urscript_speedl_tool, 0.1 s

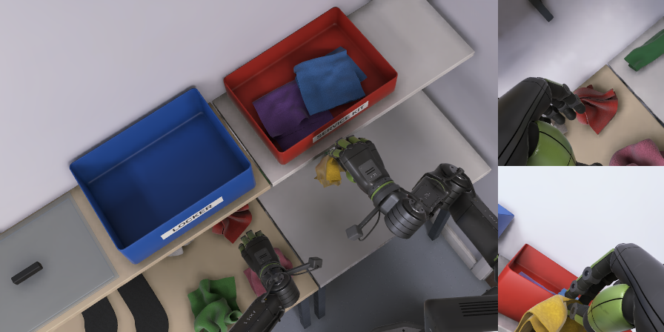R 55 1423 591, -38 71 60, -38 -71 60, 0, tips 16 37 125, 25 51 126, 5 51 127, -13 47 121, -27 49 109. L -132 1760 463, -10 98 19, 46 21 -86, 63, tips 15 -8 124, 21 -85 125, 4 -85 125, -13 -86 121, -28 -88 109. Base. Camera 1932, -9 92 37, 100 10 0

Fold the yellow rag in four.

speedl(in_tool([-0.004, 0.005, -0.003, -0.03, -0.01, -0.01]), a=5) # right
rq_move(255) # right
set_thumb([0.000, 0.000, 0.000]) # right
set_index([0.000, 0.000, 0.000]) # right
set_middle([0.000, 0.000, 0.000]) # right
set_ring([0.000, 0.000, 0.000]) # right
set_little([0.000, 0.000, 0.000]) # right
speedl(in_tool([0.000, 0.000, 0.000, 0.00, 0.00, 0.00]), a=5) # left
rq_move(88) # left
set_thumb([0.000, 0.000, 0.000]) # left
set_index([0.000, 0.000, 0.000]) # left
set_middle([0.000, 0.000, 0.000]) # left
set_ring([0.000, 0.000, 0.000]) # left
set_little([0.000, 0.000, 0.000]) # left
set_base([0.000, 0.000, 0.00])
